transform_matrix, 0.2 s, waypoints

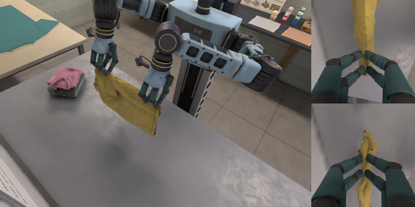R 534 -117 316, 17 0 -99, -99 0 -17, 0, tips 17 -5 131, 19 11 131, -19 9 130, -19 -6 130. L 532 122 316, 18 0 -98, -98 0 -18, 0, tips 19 7 130, 19 -9 130, -19 -2 130, -19 13 130. Base. Camera 886 376 787, -56 -38 -74, -63 77 9
right matrix: 0.002 -0.986 0.169 0.534 -1.000 -0.002 -0.001 -0.117 0.001 -0.169 -0.986 0.316; gripper: 0.000; thumb: 0.017 -0.005 0.131; index: 0.019 0.011 0.131; middle: -0.019 0.009 0.130; ring: -0.019 -0.006 0.130
left matrix: 0.003 -0.984 0.176 0.532 -1.000 -0.004 -0.004 0.122 0.005 -0.176 -0.984 0.316; gripper: 0.000; thumb: 0.019 0.007 0.130; index: 0.019 -0.009 0.130; middle: -0.019 -0.002 0.130; ring: -0.019 0.013 0.130
base: 0.000 0.000 0.000

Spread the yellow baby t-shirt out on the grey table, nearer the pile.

right matrix: 0.000 -0.986 0.170 0.533 -1.000 0.000 -0.001 -0.119 0.001 -0.170 -0.986 0.316; thumb: 0.019 0.033 0.097; index: 0.019 -0.039 0.076; middle: -0.019 -0.039 0.077; ring: -0.019 0.040 0.076
left matrix: 0.002 -0.984 0.177 0.532 -1.000 -0.003 -0.003 0.121 0.003 -0.177 -0.984 0.316; thumb: 0.019 -0.030 0.098; index: 0.019 0.039 0.076; middle: -0.019 0.043 0.074; ring: -0.019 -0.036 0.080
